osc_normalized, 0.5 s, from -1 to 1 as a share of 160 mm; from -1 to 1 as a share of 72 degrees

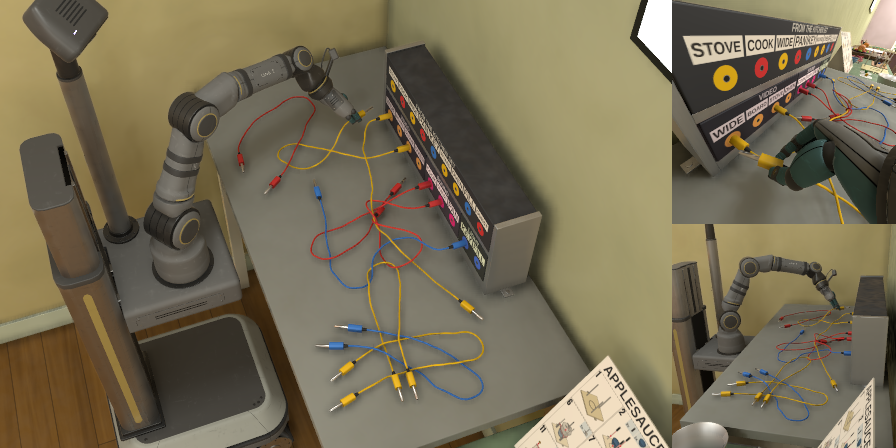R 565 150 87, 51 23 -83, 20 -97 -15, 2, tips 12 30 104, 14 51 105, 6 37 53. Base. Camera 3 -1335 1580, 20 61 -77, 94 -34 -2

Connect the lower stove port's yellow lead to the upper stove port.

[0.072, -0.043, 0.297, 0.306, 0.026, -0.120, 0.99, 0.000, 0.000, 0.000, 0.000, 0.000, 0.000, 0.000, 0.000, 0.000, 0.000, 0.000, 0.000]
